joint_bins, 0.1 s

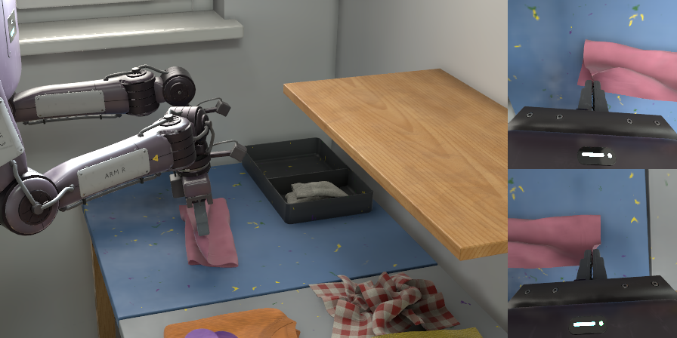R joints 10 -2 -33 87 -35 -90 67, 438 18 80, 13 -1 -99, 0 -100 1, 2. L joints -8 0 1 104 2 -90 -3, 438 234 79, 12 0 -99, 0 -100 0, 2. Torso joints 844. Base. Camera 300 -1371 845, 15 90 -42, 99 -16 1

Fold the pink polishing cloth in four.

137 138 111 132 135 132 138 12 127 128 129 131 127 135 127 0 128 128 128 128
